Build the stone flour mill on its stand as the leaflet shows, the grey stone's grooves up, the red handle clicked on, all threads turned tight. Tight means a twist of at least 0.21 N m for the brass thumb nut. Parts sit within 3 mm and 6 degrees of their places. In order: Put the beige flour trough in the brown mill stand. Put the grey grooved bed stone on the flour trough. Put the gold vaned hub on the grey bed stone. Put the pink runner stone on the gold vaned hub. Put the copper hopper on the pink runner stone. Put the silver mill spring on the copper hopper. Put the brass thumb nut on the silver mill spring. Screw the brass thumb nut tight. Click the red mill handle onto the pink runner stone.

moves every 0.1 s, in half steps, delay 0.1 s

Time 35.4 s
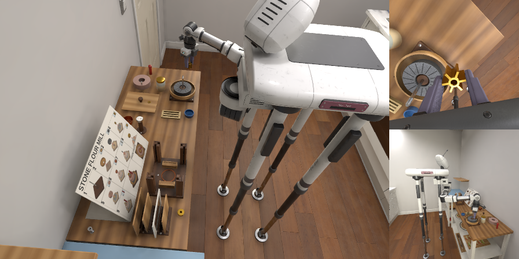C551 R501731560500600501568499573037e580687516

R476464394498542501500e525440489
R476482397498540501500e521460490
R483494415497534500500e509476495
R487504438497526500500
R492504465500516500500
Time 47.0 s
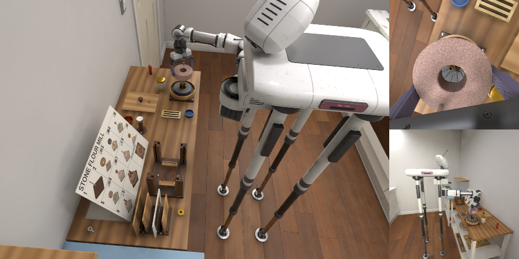C551 R493731539509599485414500448108e574674517

R500508506
R499524508
R498546507
R498562501
R500558500
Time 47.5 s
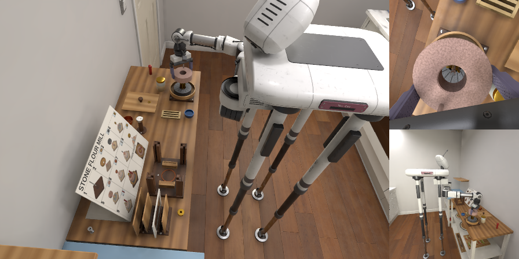C551 R493738541509599485414500449108e573677517

R502544499
R500530500
R500526497
R500528500
R500532500
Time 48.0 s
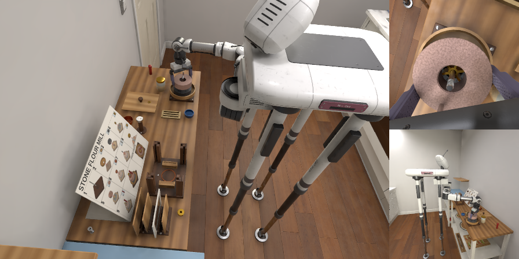C551 R493750541509599485414500448108e573684518

R500528500
R499518498
R500506500
hold
hold
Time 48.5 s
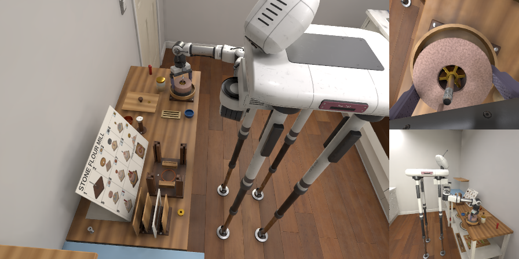C551 R493755541508599485414500448108e573686518

hold
hold
R500496500500500500500
hold
hold
hold
R500494500
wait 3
R500500500500500500510
hold
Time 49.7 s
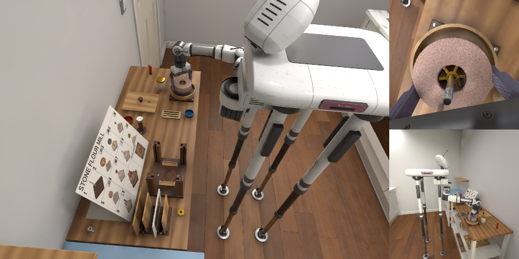C551 R493755541508599485414499448108e573686518

R500496500
R502482499
R502460499
R497426497
R491400492
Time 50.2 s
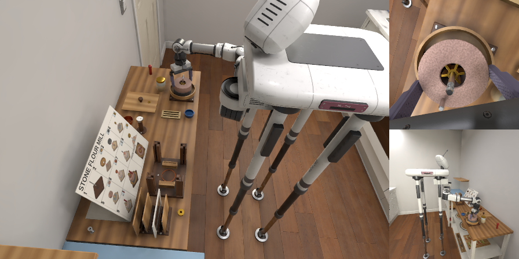C551 R493749541508599485414499448110e573684518

R472390476
R451400455502500499500
R426432434504500502500
R412466420507502502500
R404496414505502503500
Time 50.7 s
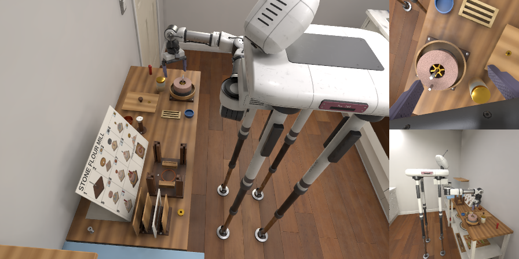C551 R479726528507599488414500449110e564671518

R402512412505502503500
R404526414505500503500
R404534414505500503500
R406542417505502503500
R409548417507502505500
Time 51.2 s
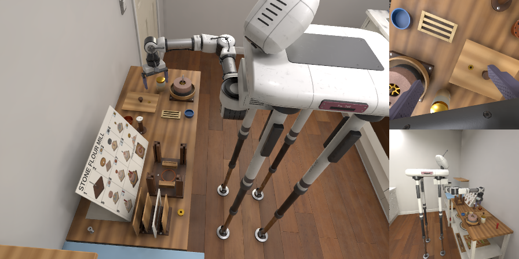C551 R457731507505600492414501450110e547671519

R410556419
R412562420504500505500
R414566423504500505500
R418568425507500505500
R422564429
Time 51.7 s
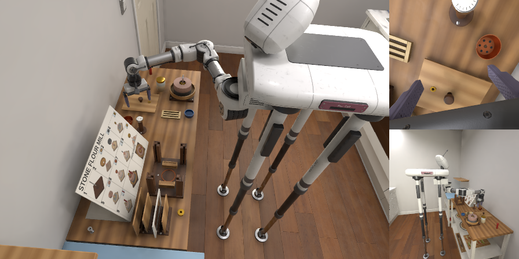C551 R432748484502600497413500450110e517679513

R430556439504500505500
R447542453
R466528469503500503500
R483514486
hold
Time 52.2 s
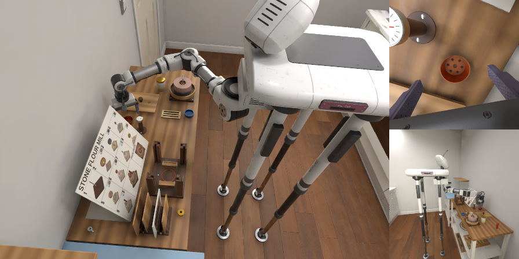C551 R420758473500600500413500450110e504685506

hold
R502502499500500500466
R503516497
R503534495
R503544497
R500540500
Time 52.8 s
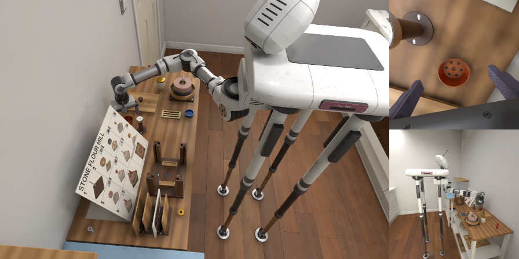C551 R421762473500600500413500451106e504686506

R500526500
hold
hold
hold
hold
hold
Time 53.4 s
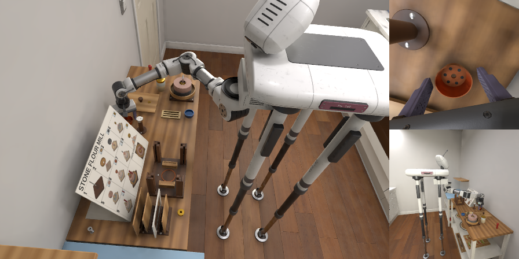C551 R421767473500600500413500451076e503689506

R501500502500500500460
R500500500500500500460
R500500500500500500460
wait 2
R500500500500500500460
R500500500500500500490
R500500500500500500490
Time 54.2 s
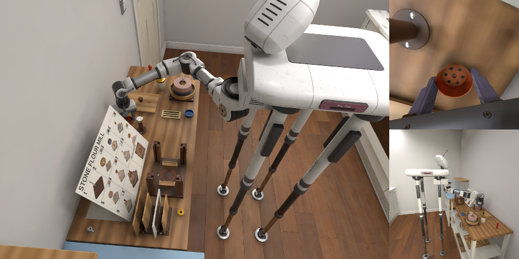C551 R421767473500600500413500451056e503689506

R500490500500500500490
R500472500
R505446506
R513422512
R526410528
R545410544
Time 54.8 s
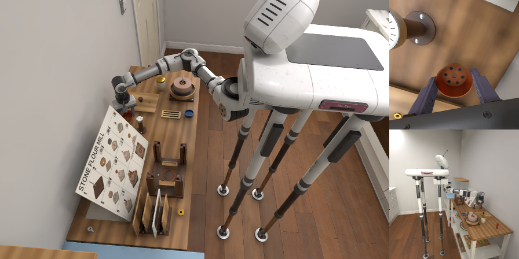C551 R422755474500600500413500451056e507681508

R562420561499498498500
R575434573499496498500
R579444578500496500500
R580450579
R581456581500498500500
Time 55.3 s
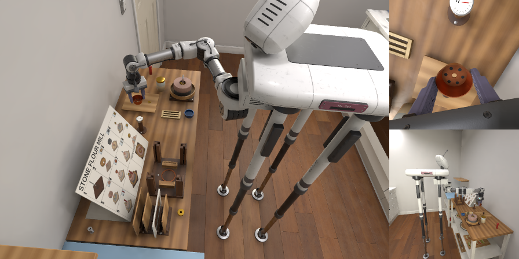C551 R439737491499600500414499449056e530672516

R582462582499496498500
R584468584
R584474584502496499500
R586482584
R588486586500498500500
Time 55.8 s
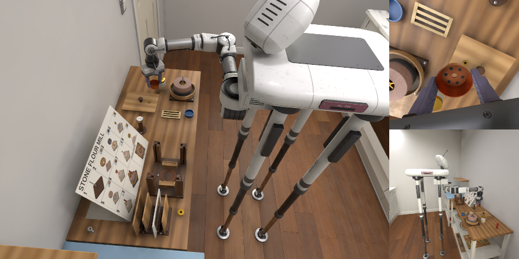C551 R458729511500600500416500446056e549669518

R588492588499498498500
R588500588499496498500
R582504582
R576504575500498500500
R563502562500498500500
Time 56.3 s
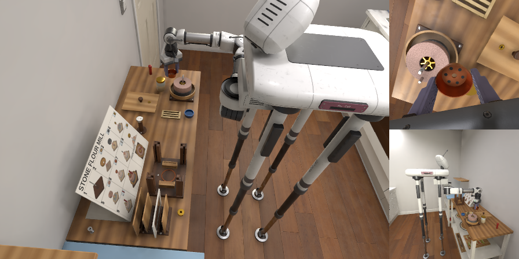C551 R482727535500600499417500444056e573670516

R546502545
R526502525502498499500
R512502511
hold
hold
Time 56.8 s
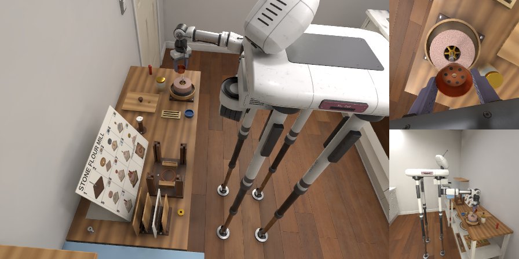C551 R491728544500600500418500443056e577671515

hold
R500500497
R500502494
R504504492
R506504492
R506504492
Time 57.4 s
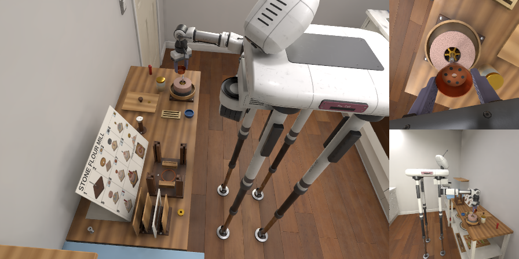C551 R491729542500600500418500443056e578671515

R506504492
R506506492
R505506493
R505504493
R505504490
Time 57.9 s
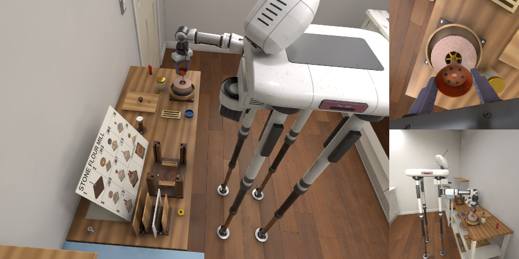C551 R493730541500600500418500443056e580671514

R505504490
R505506493
R505508496
R503508497
R500510497
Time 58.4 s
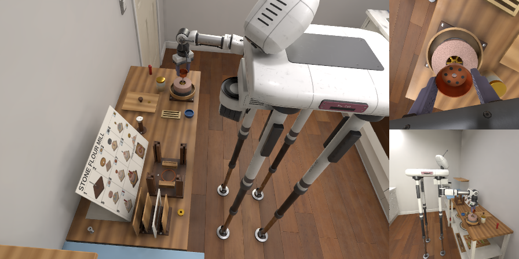C551 R494732539500600500418500443056e582672514

R499510498
R500508500
R500504500
hold
hold
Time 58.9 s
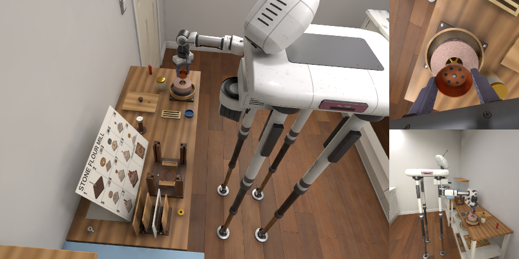C551 R494733539500600500418500443056e582673514

hold
R500516500
R500534500
R500548500
R500550500
R500540500
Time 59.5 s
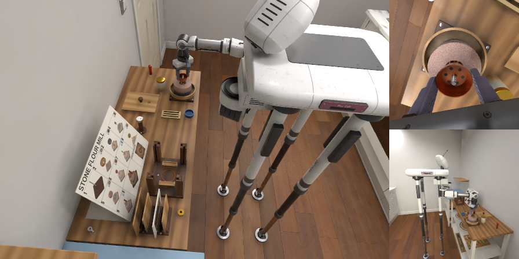C551 R494741539500600500418500443056e582676515

R500526500
R500512500
hold
hold
R500504500500500500512
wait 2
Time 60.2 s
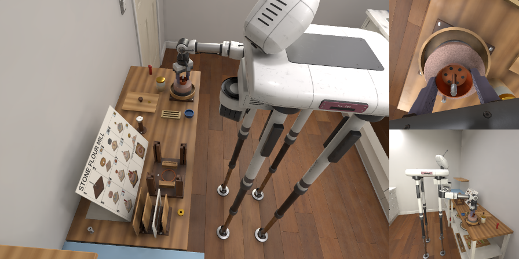C551 R494745539500600500418500443056e581679515

R500502500
hold
hold
R500488500
R500470500
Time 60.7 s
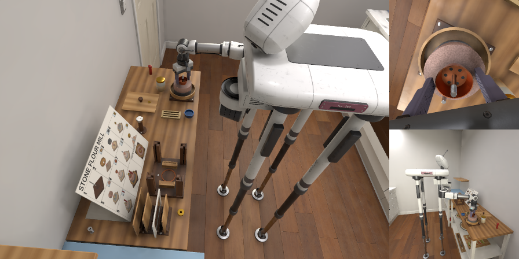C551 R494746539500600500418500443068e582679515

R499442498
R498414494
R486406470501500502500
R469422435504498505500e492466496
R454450405507494505500
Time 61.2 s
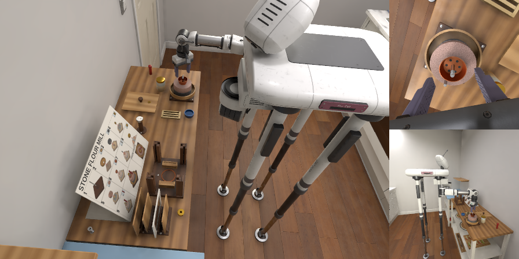C551 R493730537500600501418500443068e582671514

R447474390508494506500
R445486385508494506500
R443490383508494506500
R443490383508494506500
R442492384506494508500
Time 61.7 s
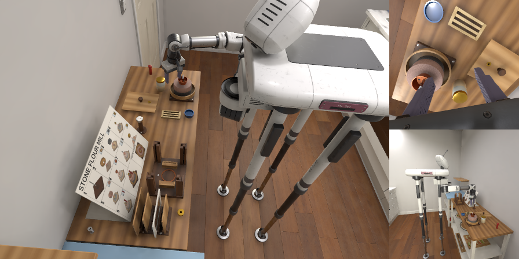C551 R480722509494600508421500439068e574665515

R443490383506494508500
R445490382508494506500
R448490382508494506500
R449492381506496508500e393484494
R454494380506496508500e380504491
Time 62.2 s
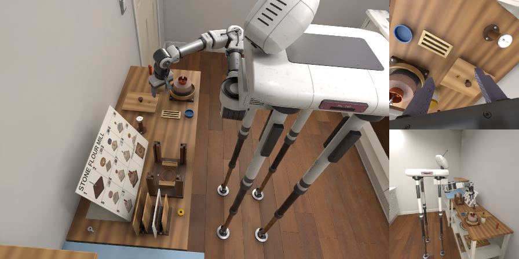C551 R466719478488598515424500435068e552657515

R455496378508494506500e374498481
R459496377508494506500e369494466
R461496376506494508500e367506457
R465496375506494508500e370502445
R468498375506494508500e377486428
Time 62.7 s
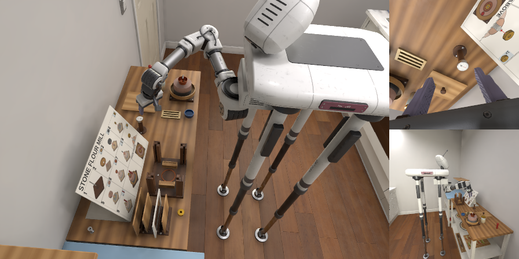C551 R455718443480596521427500431068e513657506

R472500374506494508500e385476414
R474500373505494506500e392482406
R478502372505494506500
R480502371505494506500
R483504371505494506500
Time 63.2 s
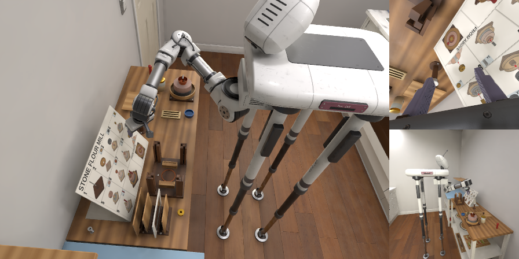C551 R448718410474593525431500428068e485652480

R485504371505494506500
R487504370504494507500
R489504368504494507500
R487506370505496506500
R487506370505494506500
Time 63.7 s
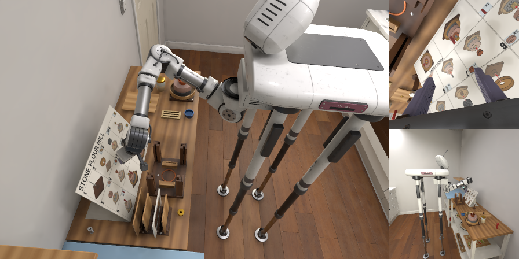C551 R446719380468591528434500425068e472651454

R487506370505494506500
R487506373504494507500
R483514381504494507500
R479524395504494505500
R473536413503496503500
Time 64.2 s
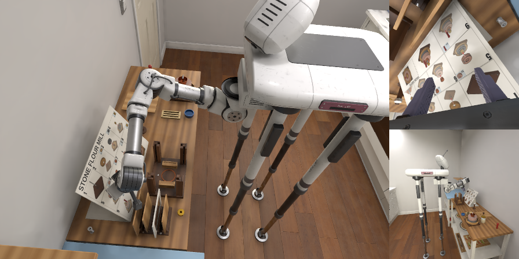C551 R443721347462587531437500422068e468655419

R468544425e508534420
R462554436
R458562444
R461562457
R467550470
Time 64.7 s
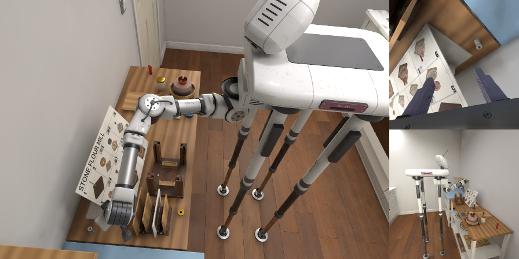C551 R435733328461587531438501422068e470666398

R479530484
R489514493
hold
hold
hold
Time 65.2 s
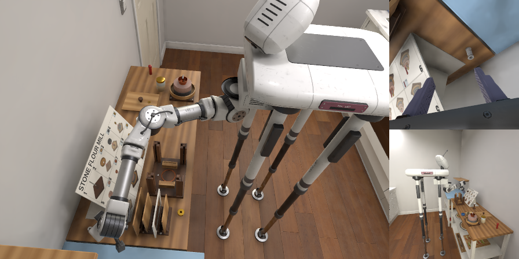C551 R430740323461587531438500421068e471671393

R500500500500500500466
hold
hold
hold
hold
hold
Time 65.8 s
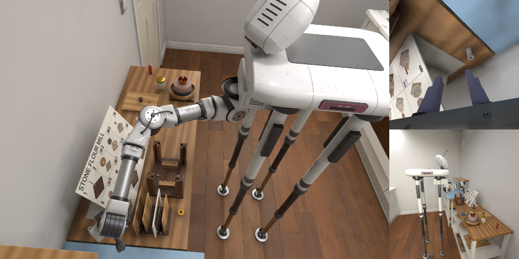C551 R430740323461587531438500421034e471671393

R493506501
R477518501
R463530500
R453540500
R449544501
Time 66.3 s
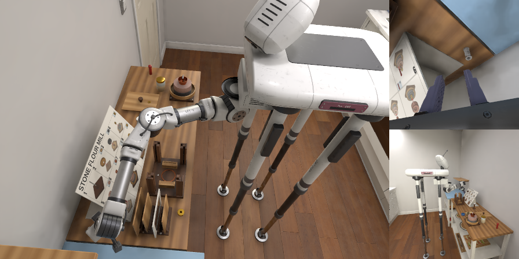C551 R426743323461587531438500421034e471674392

R446544501
R450546500
R457550499
R472552500
R486548499
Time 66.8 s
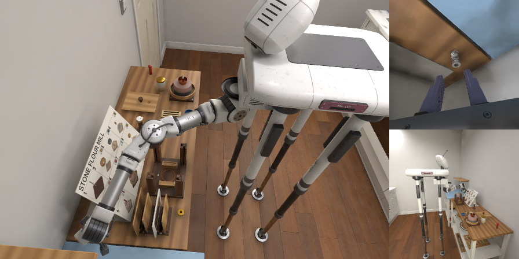C551 R413755324461587531438501421034e473684386

R496536501
R500518500
hold
hold
R500500500500500500466
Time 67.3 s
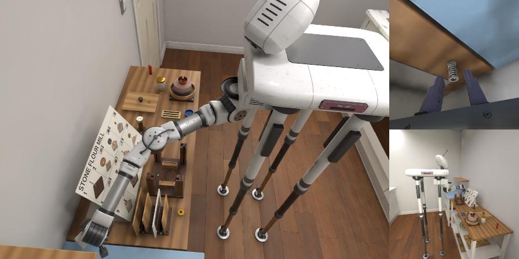C551 R412762323461587531438500421034e474689384

hold
hold
hold
hold
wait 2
Re498514507
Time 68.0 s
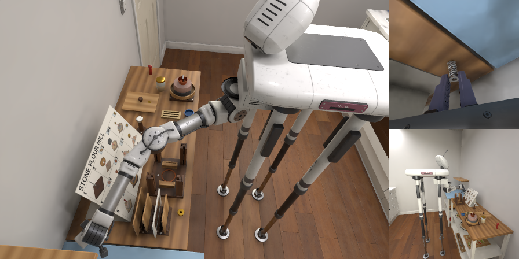C551 R412762323461587531438500421016e474689384

Re496528511
R500500500e498534513
Re499536508
R499498498e502536506
Re504538505
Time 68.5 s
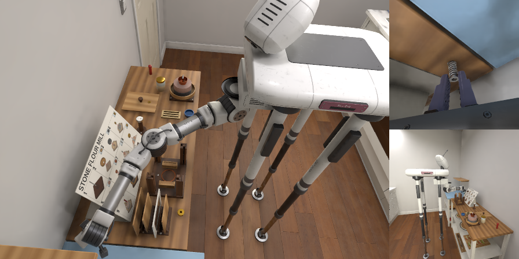C551 R412762323461587531438500421016e474697386

Re505536503
Re508538504
R502492499
R503474500
R514450498
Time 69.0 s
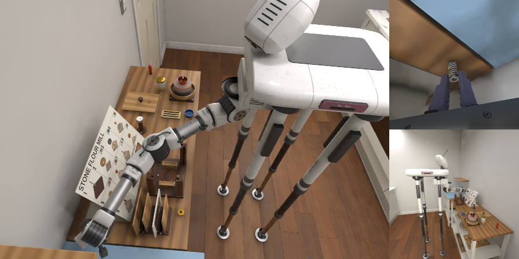C551 R412760323461586531438500421016e475703387

R539432496
R567422493
R584412494500500500500e479450534
R589406501e479416534
R584400513
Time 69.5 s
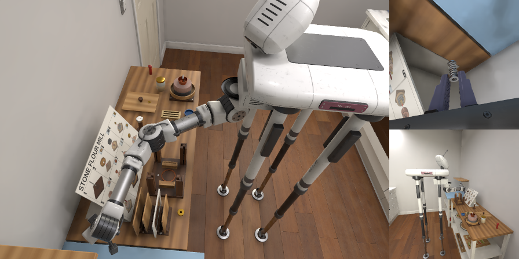C551 R426742322460586530439499421016e470697393

R575398531
R564400551e485410557
R549412574e484412574
R535434601502504499500e482444596
R525462620500506497500e482476612
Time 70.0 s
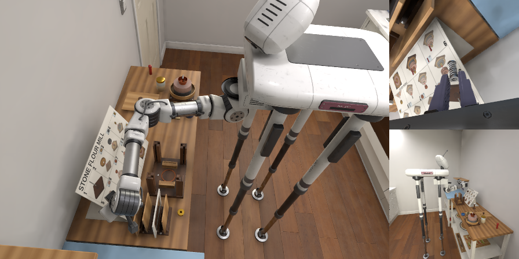C551 R443717337460586530438499421016e465674411

R516482631500506497500e488480622
R511492634502506499500
R510496636502506499500
R510496636502506499500
R510496636500508497500
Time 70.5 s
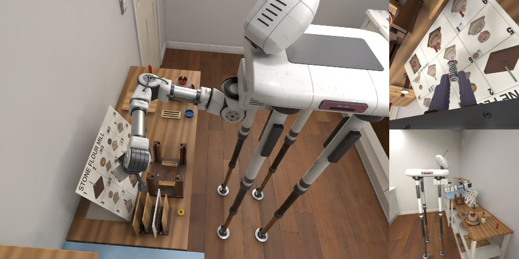C551 R445714368461586532436499424016e463671436

R511496634
R510496633502506499500
R511498634502506499500e553506628
R511498634502506499500e563510625
R514498635502506499500e574510618
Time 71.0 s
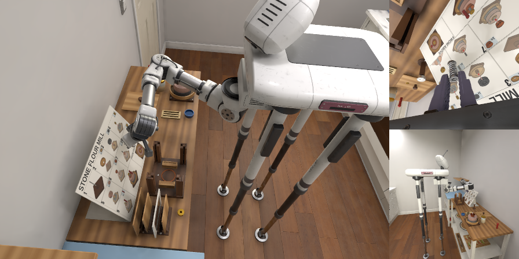C551 R448713405463587534432500427016e476671476

R517496632500506500500e585512614
R521498631500506500500e597518612
R523498630500506500500
R527500629502506499500
R532500628502506499500
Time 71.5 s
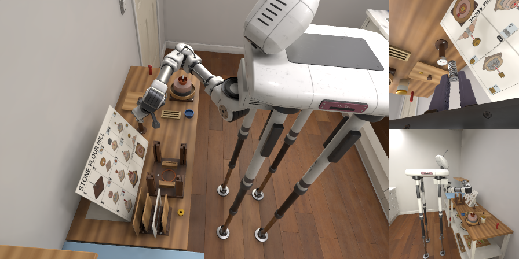C551 R453712439465587536428500430016e502675504

R536500627500506500500e634530575
R539500627500506500500e638536561
R542502627500506500500
R545504624502506499500
R548504622502506499500
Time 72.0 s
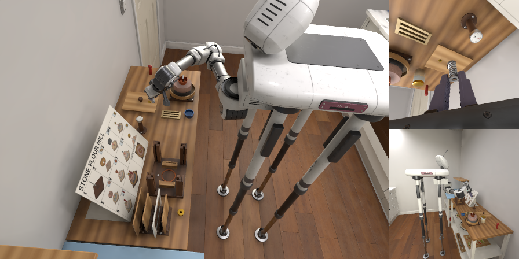C551 R462713472467587537425500434016e538682519

R552504621500506500500e641534509
R555504621500506500500e638540496
R558504619500506500500e629540485
R558504619500506500500
R558506619500506500500
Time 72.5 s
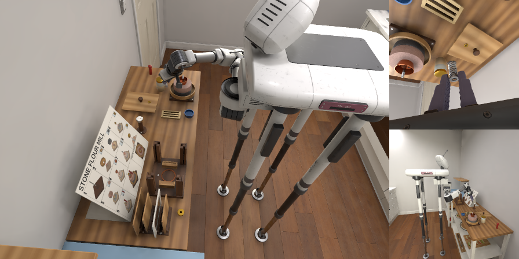C551 R475714500469587539422500437016e567690519

R560506617502506499500
R560506617502508499500e578524468
R557508614e554556471
R549518602501506502500e524594472
R539530580e504606473
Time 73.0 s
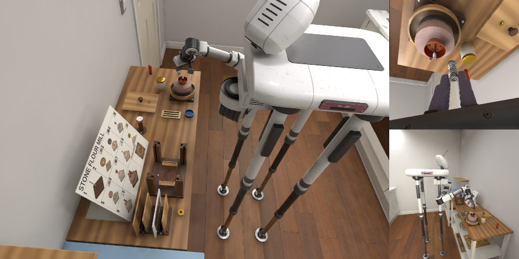C551 R490716531471587540419500441016e589698511

R523540546e488594476
R507536518e486568483
R500522503e488534492
hold
hold
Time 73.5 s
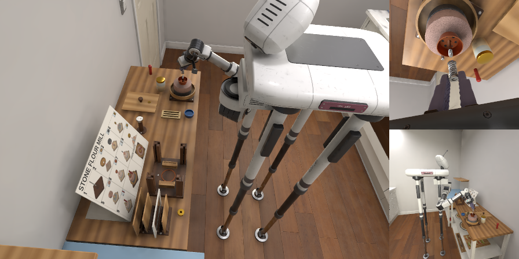C551 R494723539471586541418500443016e589719506

hold
R499504498
R500508500
R502510499e496512495
R502510499e492520494
R500510497e492520494
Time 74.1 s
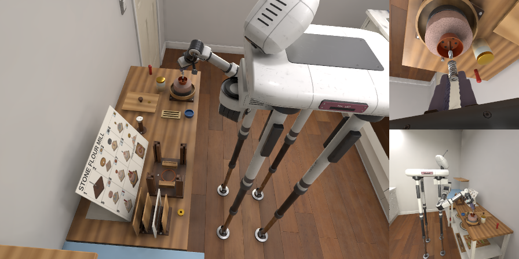C551 R494724539471586541418500443016e589720505

R500510500
R500510500
R500510500
R500510500e496512495
R500512500e492520494
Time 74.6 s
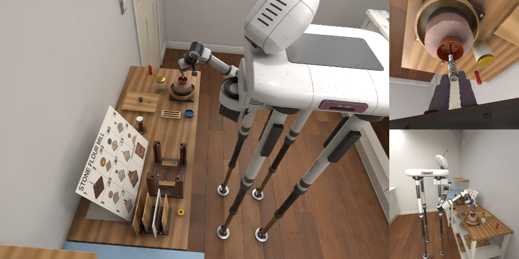C551 R494727539471586541418500443016e588723504

Re492518494
hold
hold
hold
hold
Re483520496
